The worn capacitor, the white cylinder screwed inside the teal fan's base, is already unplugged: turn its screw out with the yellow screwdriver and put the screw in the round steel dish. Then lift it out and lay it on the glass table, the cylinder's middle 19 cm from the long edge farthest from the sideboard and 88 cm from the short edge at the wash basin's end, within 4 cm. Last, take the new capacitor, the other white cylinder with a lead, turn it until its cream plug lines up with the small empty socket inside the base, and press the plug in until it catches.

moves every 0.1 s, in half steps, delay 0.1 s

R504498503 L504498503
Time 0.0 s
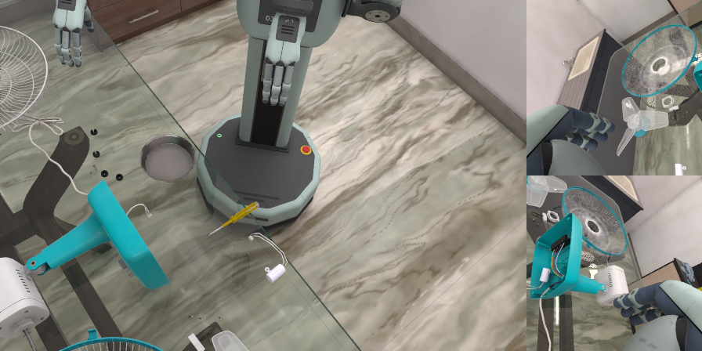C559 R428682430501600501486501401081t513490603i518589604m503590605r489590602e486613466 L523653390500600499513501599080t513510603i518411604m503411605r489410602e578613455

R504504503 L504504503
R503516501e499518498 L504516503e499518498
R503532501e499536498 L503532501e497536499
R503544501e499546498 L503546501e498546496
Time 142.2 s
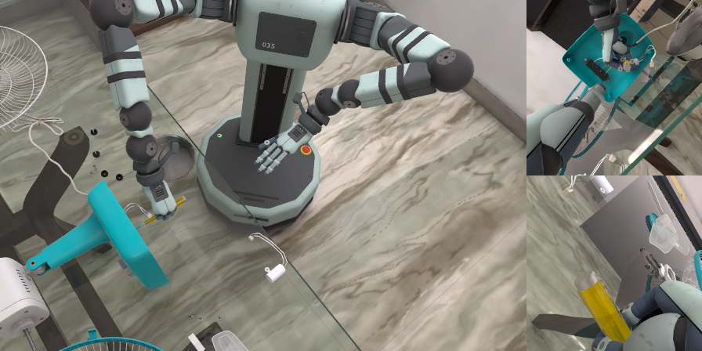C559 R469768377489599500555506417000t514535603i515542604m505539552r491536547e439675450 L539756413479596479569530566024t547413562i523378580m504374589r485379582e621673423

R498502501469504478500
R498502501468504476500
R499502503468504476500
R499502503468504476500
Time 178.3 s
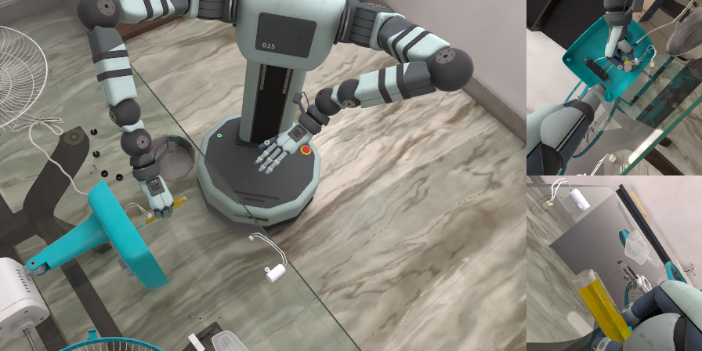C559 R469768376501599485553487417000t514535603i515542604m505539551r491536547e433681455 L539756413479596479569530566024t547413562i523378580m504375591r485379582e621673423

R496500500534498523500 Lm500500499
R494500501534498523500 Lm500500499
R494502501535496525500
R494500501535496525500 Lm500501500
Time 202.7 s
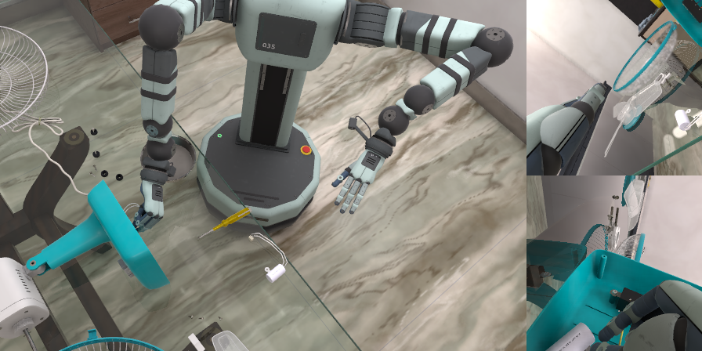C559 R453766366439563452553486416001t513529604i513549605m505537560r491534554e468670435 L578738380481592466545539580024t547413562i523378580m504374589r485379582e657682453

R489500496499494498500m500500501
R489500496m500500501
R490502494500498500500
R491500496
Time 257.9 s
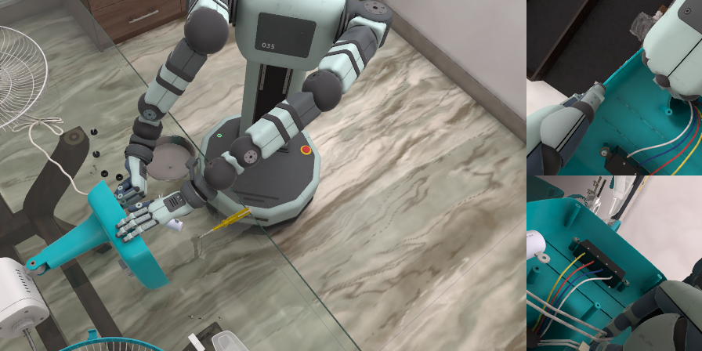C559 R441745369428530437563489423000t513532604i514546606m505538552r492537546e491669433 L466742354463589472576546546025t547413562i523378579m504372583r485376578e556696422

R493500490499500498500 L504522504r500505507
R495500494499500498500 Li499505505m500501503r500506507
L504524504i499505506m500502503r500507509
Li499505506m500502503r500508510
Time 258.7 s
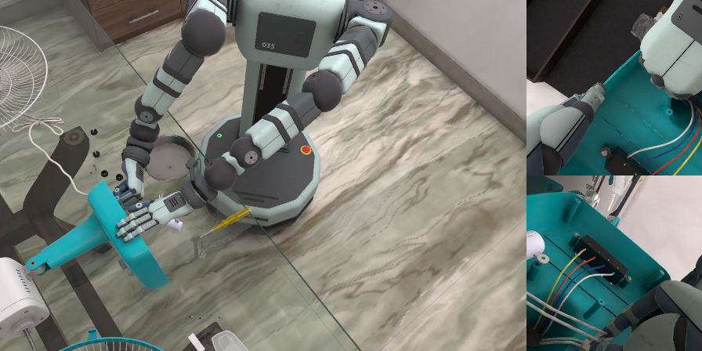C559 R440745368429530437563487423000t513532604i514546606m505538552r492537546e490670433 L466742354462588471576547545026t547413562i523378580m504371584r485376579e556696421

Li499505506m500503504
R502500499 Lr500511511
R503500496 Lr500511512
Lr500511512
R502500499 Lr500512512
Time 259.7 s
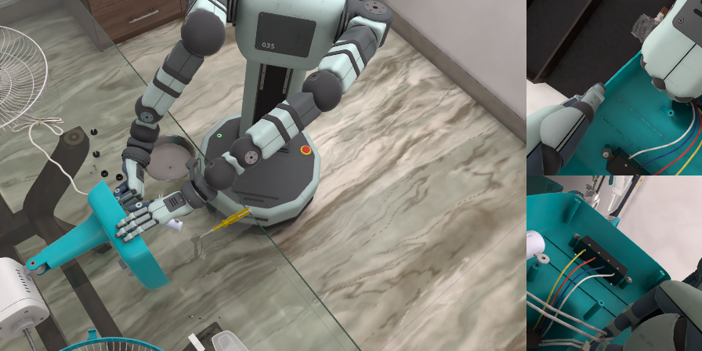C559 R440745367429530437563487423000t513532604i514546606m505538552r492537546e490670433 L465741354462588471576547545025t547413562i522380582m504371586r485378581e556696421

R499502498 Lr501512512
R497502499
R497500499
R498498496
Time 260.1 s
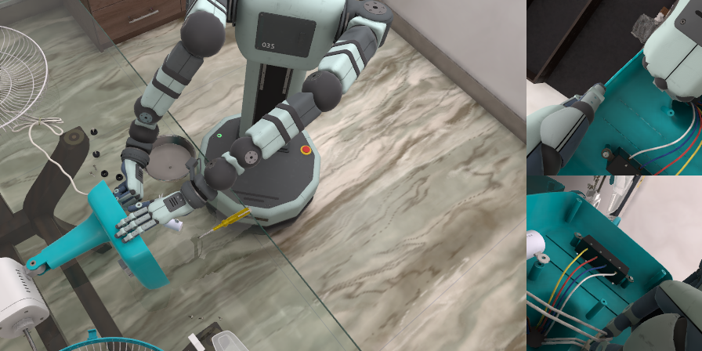C559 R439746367429530437563487423000t513532604i514546606m505538552r492537546e490671432 L465741354462588471576547545025t547413562i522380582m504371586r485378581e556696422

Li500504504r500513512
R499500498
R499500498
R498500496 Li499504505m500501502
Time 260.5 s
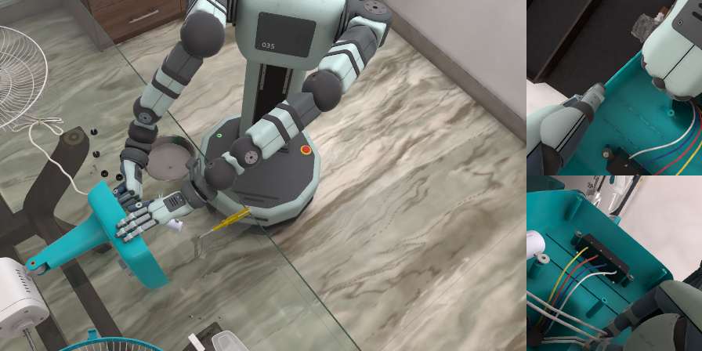C559 R439746367429530437563487423000t513532604i514546606m505538552r492537546e490671432 L465741354462588471576547545025t547413562i523380582m504371586r485378581e556696422

hold
R499500498 Li499503504m500502502
R497500499t503524488i506474485 Lm500502502
Li499503503m500503504
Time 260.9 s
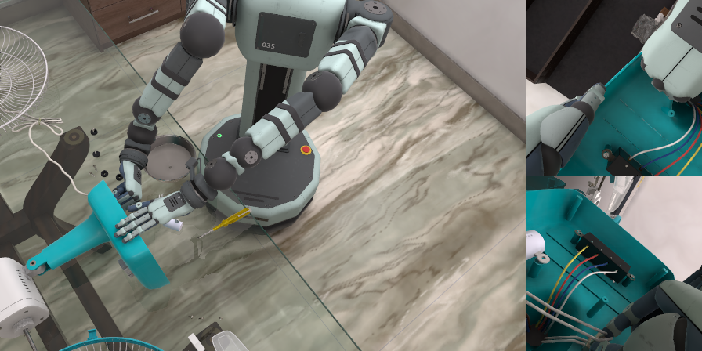C559 R439746366429530437563487423000t513532604i514546606m505538552r492537546e489671432 L465741354462588471576548545026t547413562i523380582m504369584r485379582e556696422

R497500499 Lm500504504
R499500498
R499500498 Lm500502502
R500500500 Lm500502502
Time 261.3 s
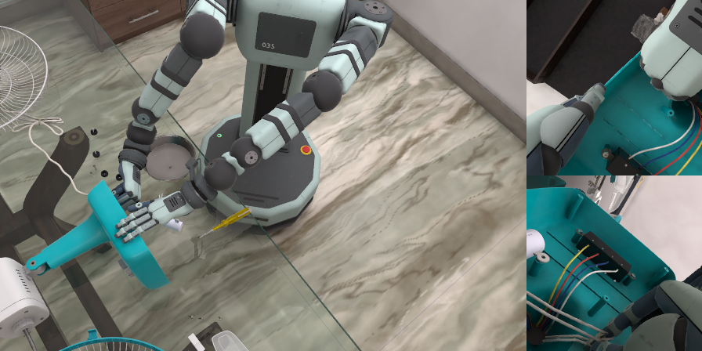C559 R438746366429530437563487423000t513532604i514546605m505538552r492537546e489672432 L465741354462588471576547545025t547413562i522379581m504371585r485378581e556696422

hold
Lr501513513
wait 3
Lr500514513
R496502496
R490502494
R487502491 Lr501514513
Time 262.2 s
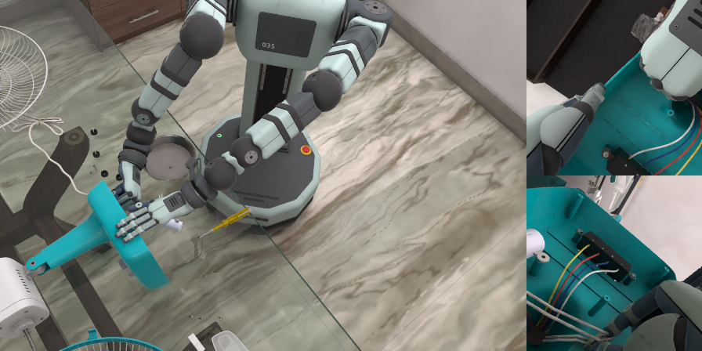C559 R438746366429530437563487423000t513532604i514546605m505538552r492537546e489672432 L466741354463588471576547545025t547413562i522380581m504372586r485378581e556696422

hold
Lm500502502
Lr501515514
R487502491
hold
Lm500502503
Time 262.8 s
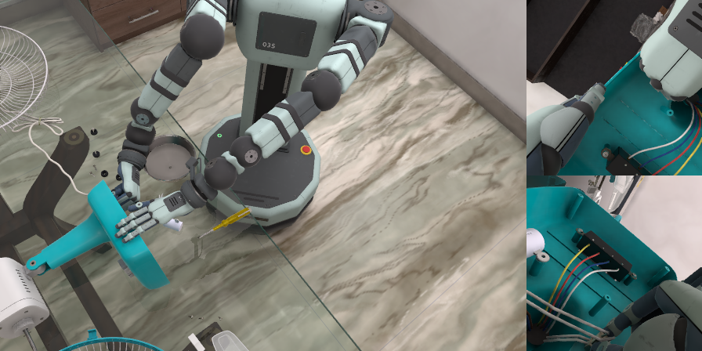C559 R438746366429530436563487423000t513532604i514546605m505538552r492537546e489672432 L466741354463588471576547545025t547413562i522379581m504372586r485378581e556696422

hold
Li500504504m500502502r501516514
hold
Lm500502502
hold
Lr501516514
hold
Li500504505
Lr501516515
Li500504504
Li500504504
Lm500501502
Li500503504
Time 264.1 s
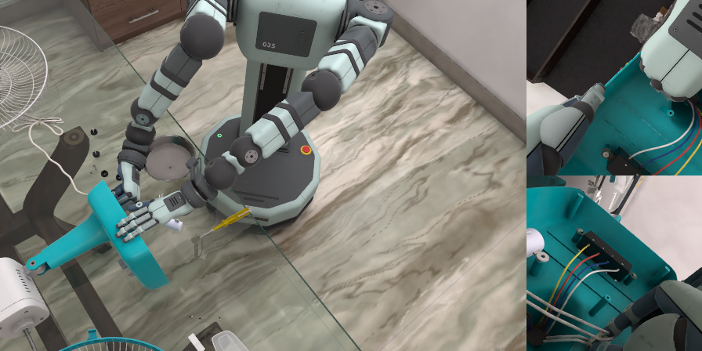C559 R438746366429530436563487423000t513532604i514546605m505538552r492537546e489672431 L466741354463588471576547545024t547413562i523380582m504372586r485378581e556697422

hold
R487500493 L504530504m500503504
Lm500504505r501515513
Li499504505
R488502495 Lm500505505
Li499505505
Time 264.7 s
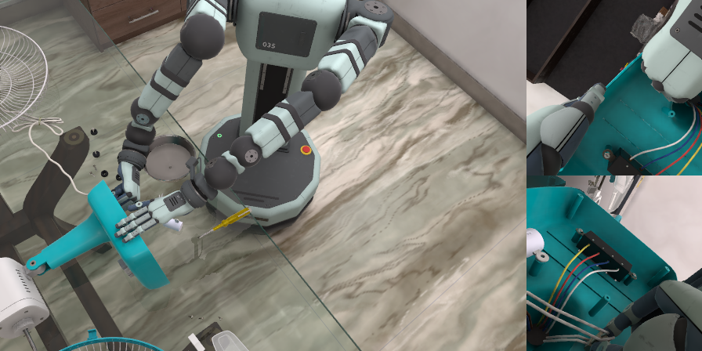C559 R438746366429530436563487423000t513532604i514546605m505538552r492537546e489672432 L466741354463588471576547545025t547413562i523380582m504371586r485379583e556696422

Li500503503m500503503
R490500494 L507530505i499506506m500501500
Lm500500499r502513511
R491500496 Li500503502m500499498
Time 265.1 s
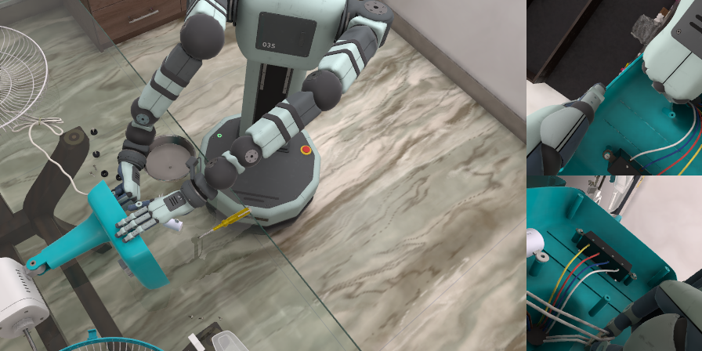C559 R438746366429530437563487423000t513532604i514546605m505538552r492537546e489672432 L466741354462588471576547545024t547413562i522380582m504373588r485380583e556696422

Li500502502m500498498
L506530504i500502501r502512510
Li499506505
Li499503502
Li499506505r501512511
Li499504502
Li499506504
Li499504502r501512511
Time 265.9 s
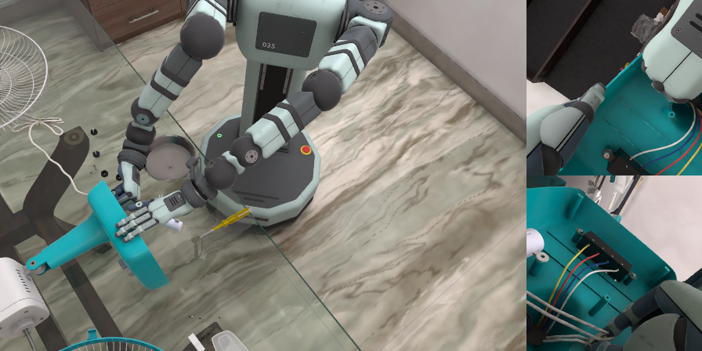C559 R438746366429530437563487423000t513532604i514546605m505538552r492537546e489672432 L466741354462588472576547545025t547413562i523379581m504371586r485379582e556696422

R494500496 L504526504i499503501
R495500498 Li499502500
R497500499 L504526504i499502501
R498500501 Lr501514513
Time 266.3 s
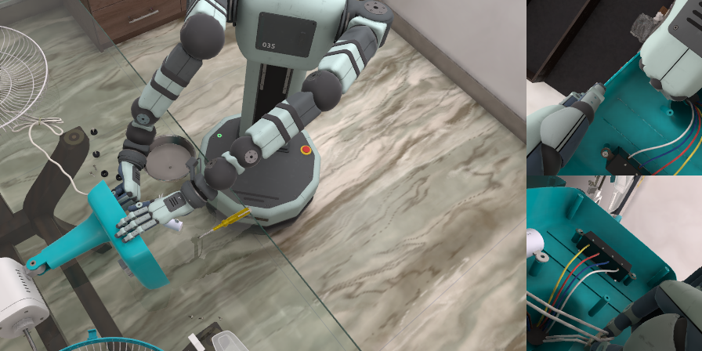C559 R438746366429530437563487423000t513532604i514546605m505538552r492537546e489672432 L466741354463588471576547545025t547413562i522380580m504371585r485377580e556696422

R501500502t503524489i506473485 L505526506i500502503m500501501
R501500502
R501500502 L505526506m500501502r500515514
R504500503 Li499502503
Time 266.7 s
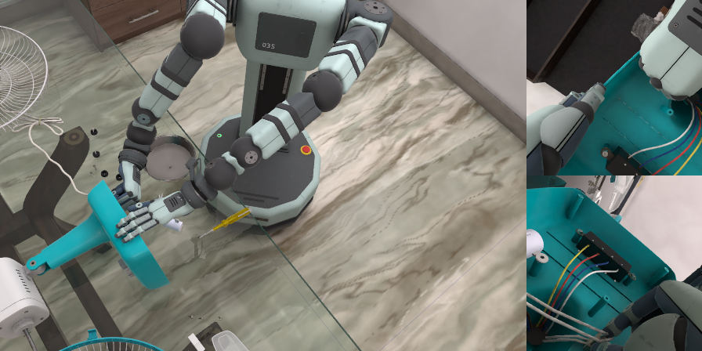C559 R438746366429530437563487423000t513532604i514546605m505538552r492537546e489672432 L466742354463588471576547545025t547413562i523380580m504371585r486377580e556696421

Li499502504
Lr500515514
R501500502 Lm500503503
Li500503504
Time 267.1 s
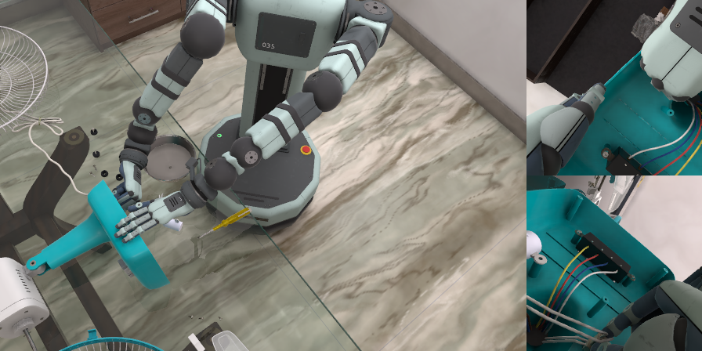C559 R439746366429530437563487423000t512532604i514546605m505538552r492537546e489671432 L466741354462588471576547545026t547413562i522380581m504369584r485378581e556696421

Lm500503503
R502498499
Li500502503r501515514
Lm501501502
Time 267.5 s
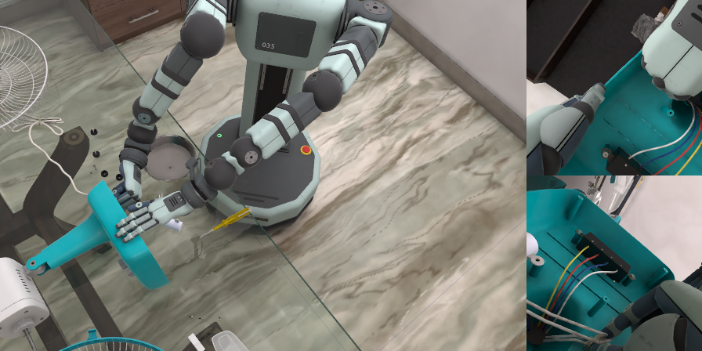C559 R439746367429530437563487423000t512531604i514546605m505538552r492537546e489671432 L465741354462588471576547545025t547413562i522380581m503371586r485378581e557696421

hold
Lr500515514
R502500499 Li499504504m500502502r500515514
R503500501
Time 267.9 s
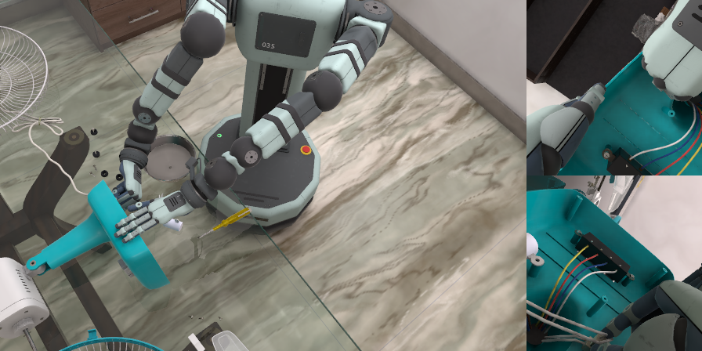C559 R439745367429530437563487423000t512531604i514546605m505538552r492537546e490671432 L465741354462588471576548545026t547413562i523379581m504370585r485379582e557696421

R506500504499500498500 Lm500502502
R506500504498500496500 Li500502502r500514513
R506500504 Li500501502m500501501
R506500504499500498500
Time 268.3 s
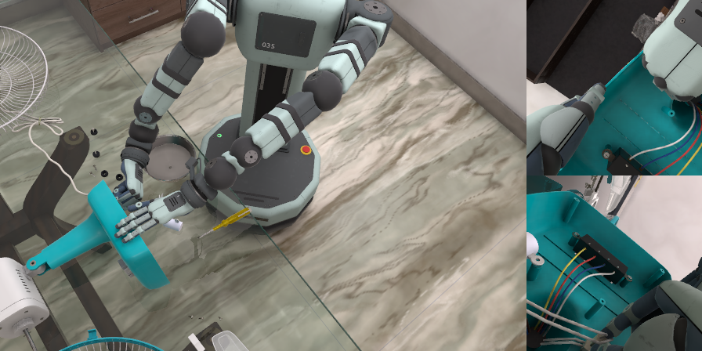C559 R440745367429530436562485423000t512531604i514546605m505538552r492537546e490671432 L465741354462588470576547545024t547413562i522380582m504372586r485378582e556696422

R506500504499500498500 Li500502502r500514513
Li500504504
R502500499 Li499505505r500513512
R502500499 L507532505i499506506m500499499
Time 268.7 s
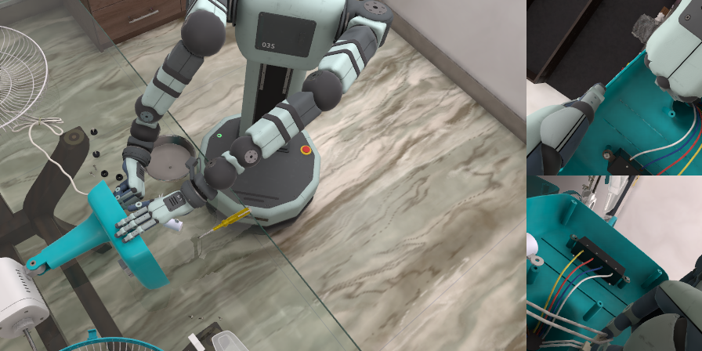C559 R440745368429531436562484423000t512531604i514546605m505538552r492537546e490670432 L465741354462588471576548545025t547413562i523379581m504372587r485379583e556696422

L507532505i500503502r501513511
L507530505i500506505
Li500502502
Li499506505
R501500497 Li499503501r500511510
Li499506504
R498500496 Li499504502
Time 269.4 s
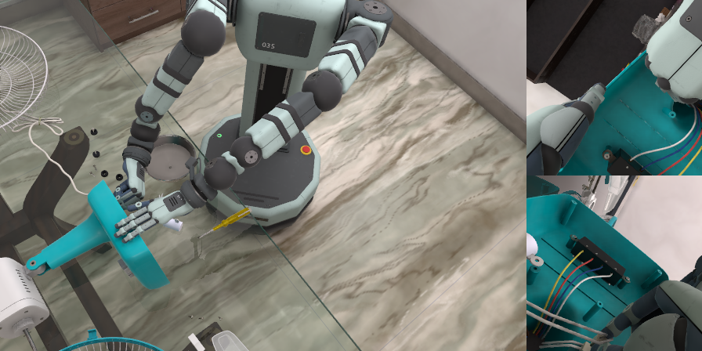C559 R440745368429531436562484423000t512531604i514546605m505538552r492537546e490670432 L465741354462588471576548545025t547413562i523379582m504371586r485379583e556696422

Li500503501
Li500502501
L507526505i500501501
Li500502502
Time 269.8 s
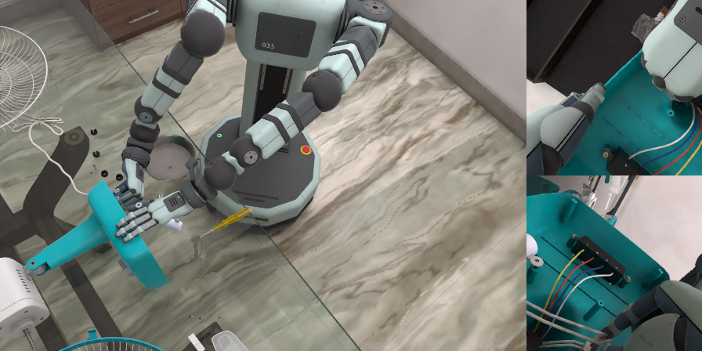C559 R440745368429531436562484423000t512531604i514546605m505538552r492537546e490671432 L465741354462588471576547545025t547413562i522381580m504370585r485378581e556696422

hold
Lm500502502
Rt505525489i505474486 L507528505i499502503
Lr500513513
R499500498 Lr500514513
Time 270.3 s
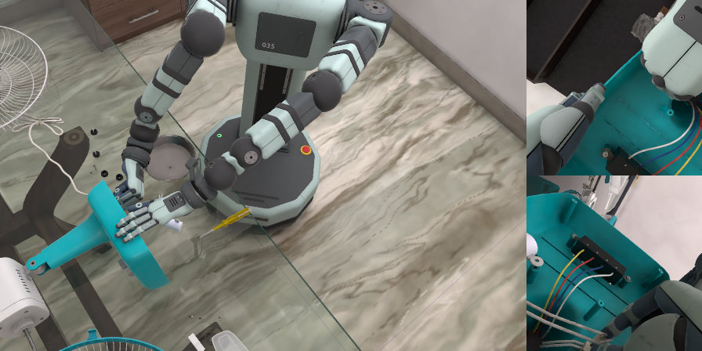C559 R440745368429531436562484423000t512531604i514546605m505538552r492537546e490671432 L466742354462588471576547545025t547413562i522380580m504371585r485378581e556696422

Li500502504
R496502497
Li500504505r500514514
R499500498 Li500503504r500515514
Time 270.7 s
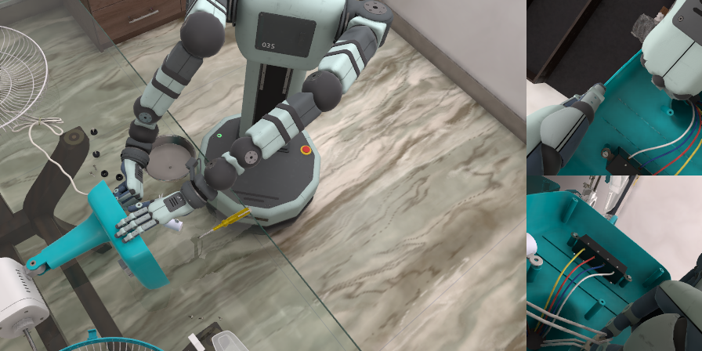C559 R439746367429531436562484423000t513532604i514546606m505538552r492537546e489671432 L466741354462588471576547545025t547413562i523379581m504371585r485378581e556696422

R499500498 Lm499501502
R498500496
R496500497 Li499502503
R498500496 Li499503503m500501501
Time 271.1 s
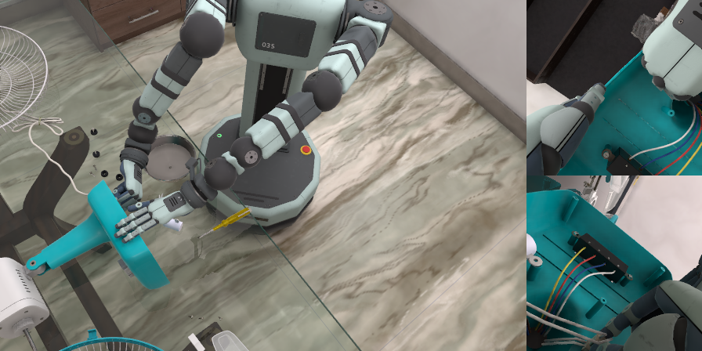C559 R439746367429531436562484423000t513532604i514546606m505538552r492537546e489671432 L465741354462588471576548545026t547413562i523379581m503370584r485378582e556696422

R498502496 Lm500502502
Li499504504
R497502499 Li500502503m500502502
Lm500502502
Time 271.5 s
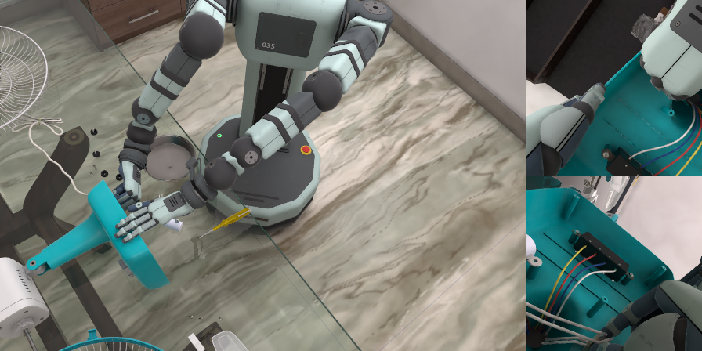C559 R438746366429531436562484423000t513532604i514546606m505538552r492537546e489672432 L465741354462588471576547545025t547413562i522380581m503371585r485378582e556696422

R497502499
R496502497 Li499503503
Li499504504
R500500500
L507530505r501514513
Li500504504
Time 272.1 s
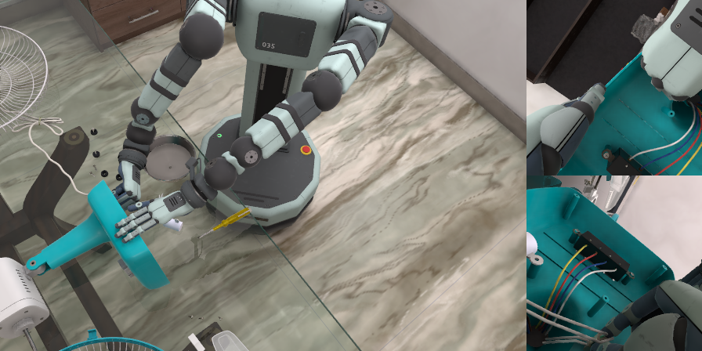C559 R438746366429531436562484423000t513532604i514546606m505538552r492537546e489672432 L465741354462588471576547545025t547413562i522378580m503372587r485379582e556696422

Li500504503m500499500
Li499505504m500499499
Li499504503
R497502499t506525488i506472484 Li499505504r501513512
R493502495 L507530505i499504503
R489502492 Li499505503
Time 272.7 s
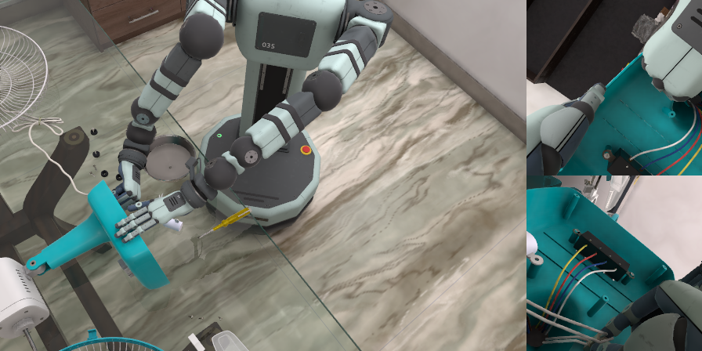C559 R438746366429531436562484423000t513532604i514546606m505538552r492537546e489672432 L465741354462588471576548545025t547413562i523379581m503371586r485379583e556696422

R487502491 Li499503501r500513511
R484502490 Li500502500r501513511
R483502488 Li500503501
R483502488t503526487i506473485 Li500502501r501514513
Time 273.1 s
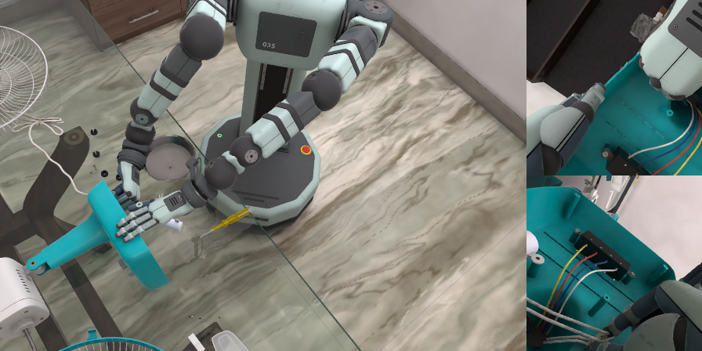C559 R438746366430531436562484423000t513532604i514546606m505538552r492537546e489673431 L466741354463588471576547545025t547413562i522380580m503371585r485377581e556696422

R483502488 L504528504i500503502
R480502487 Lm501501502
Li500502503m501502502r501515514
R483502488 Li500502504
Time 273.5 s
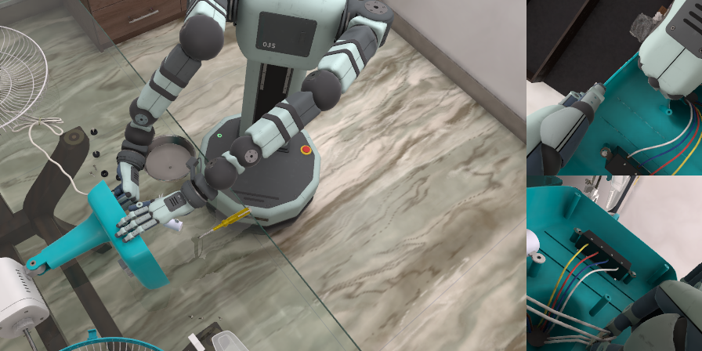C559 R437746365430531436562484423000t512532604i514546605m505538552r492537546e488673431 L466741354463588472576546545026t547413562i522380579m503369584r485377580e556697422

R481502489 Lm501502502
R480502487 L504530503i500503504m500502503r501516515
Li500503504
R480502487 Lm500503504
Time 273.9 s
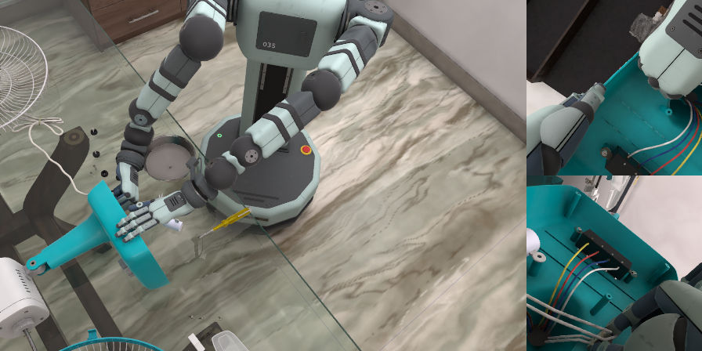C559 R437746365430531436562484423000t512532604i514546605m505538552r492537546e488673431 L466741354463588472576546545026t547413562i522379580m504370584r485377580e555697422

Li500504505r501517515
R478502487 Lm500504504r501517515
hold
Li500504505r501517515
Lm500503503
Li500503504r501517516
R493504495500500500500
R487502493 Lm500503503
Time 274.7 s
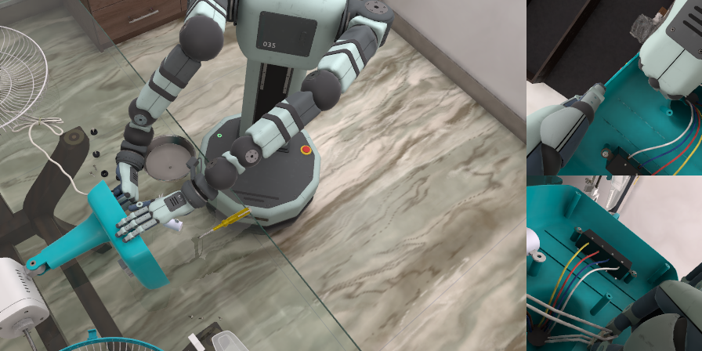C559 R437746365430532436562484424000t512532604i514546605m505538552r492537546e488673431 L466741354463588471576547545025t547413562i523379581m504372586r485378581e555697422

R484502490500502500500 Lm500503503r502517515
R487500493499502503500 L504532504m500503503
R490500494
R491500496 Li500502503r501517515
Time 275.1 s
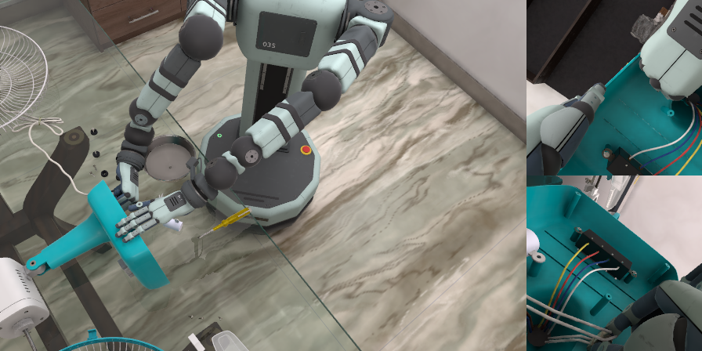C559 R437746365430532436562484423000t512532604i514546606m505538552r492537546e488673431 L466741354462588471576547545024t547413562i523380582m504373587r485378582e556697422

R494500496
R495500498 L504530504i499502502
Li499503504m499502503
Li499503503
Li499502502m499501502r501517514
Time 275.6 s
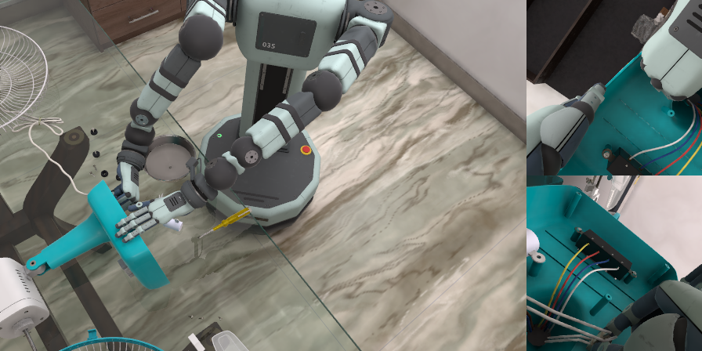C559 R437746366429531436562484423000t512532604i514546606m505538552r492537546e488673431 L466741354462588471576547545024t547413562i523379581m504373587r485378582e556696422

Lm499500501
Li499503502r501516514
R496500497 L505528506m500501501
Li499502502
R497500499 Li499503503m500502503
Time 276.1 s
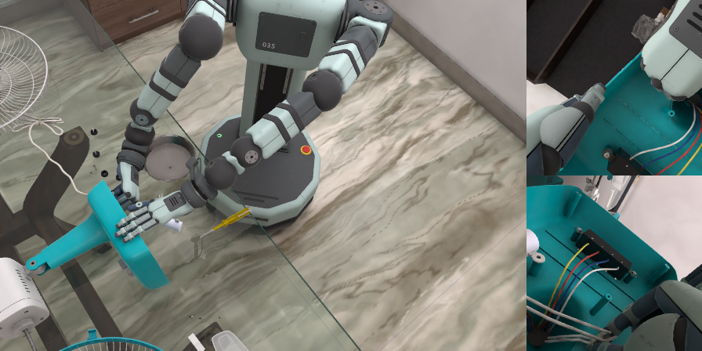C559 R437746366429531436562484423000t512532604i514546606m505538552r492537546e488673431 L466741354462588470576548545025t547413562i523381582m503370584r485379582e556696422

R500500500 Lm500502502r501515513
R500500500 Lm500502502
R501500502 Lr500515513
Lm500501501r500515513
Li499502503
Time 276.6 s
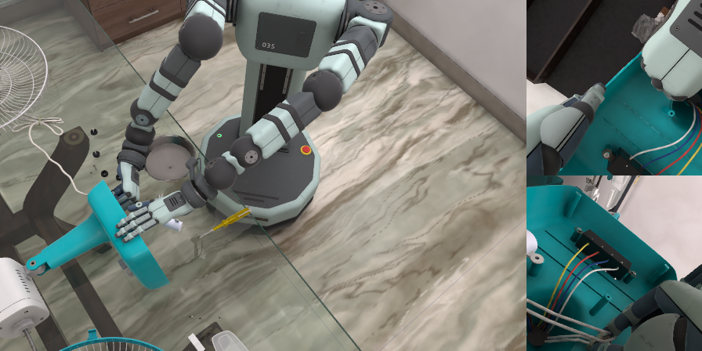C559 R438746366429531436562484423000t512532604i514546606m505538552r492537546e488672432 L466741354462588471576548545024t547413562i522381582m504372586r485379582e556696422

hold
L507528505
Li500501502r500515513
Lm500501500
R503500501 Li500501502
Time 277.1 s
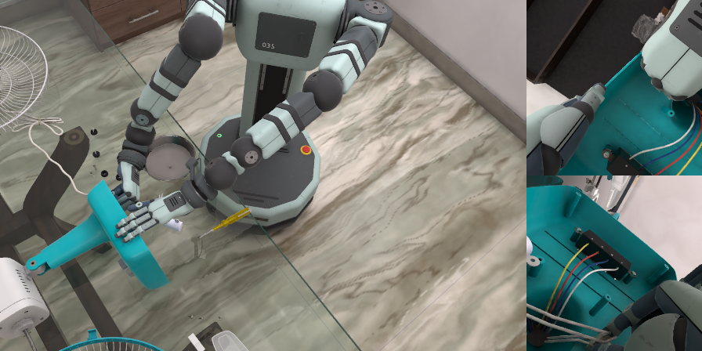C559 R438746366429531436562484423000t511532604i514546606m505538552r492537546e488672432 L466741354462588471576548545025t547413562i522380582m504372586r485378582e557696421

Li499504504
Li499505505
Li499505506
Li500503503r500514512
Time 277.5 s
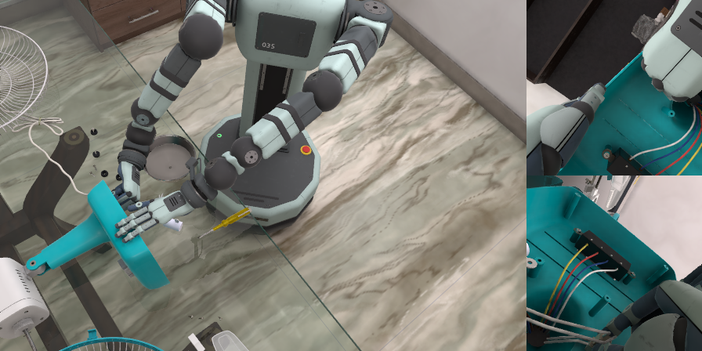C559 R438746366429531436562484423000t511532604i514546606m505538552r492537546e489672432 L465741354462588471576548545025t547413562i522379581m504373586r485379583e557696421

Li500506506
Li500503502r500513512
L507530505i499506506
R501500502 L507530505i500503502
Li499506505
R503500501 Li500503502r500512511
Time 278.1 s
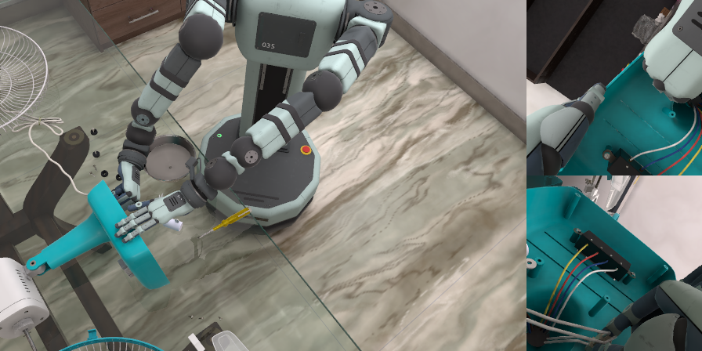C559 R438746366429531436562484423000t511532604i514546606m505538552r492537546e489672432 L465741354462588471576548545024t547413562i522379581m504373586r485379583e557696421

Li499506505
Rt507526487 L507530505i500503501r500512510
R502498499 Li499506504r500511510
Li500504501
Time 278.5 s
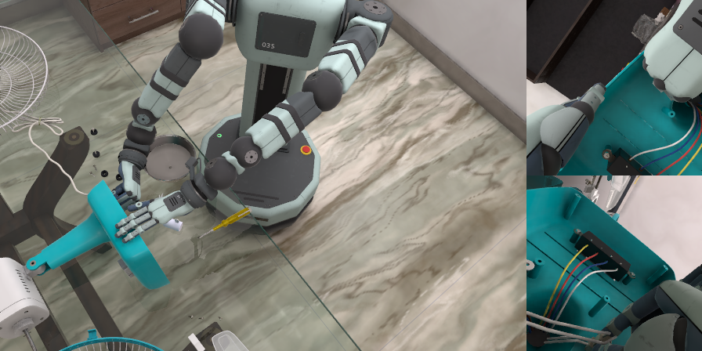C559 R438746366429531437562484423000t511532604i514546606m505538552r492537546e489672432 L465741354462588471576548545024t547413562i522379582m504373586r485379583e556696422

Li500503500m500500501
Li500501500
hold
L507526505m500500501r500513513
Li500501502r500514513
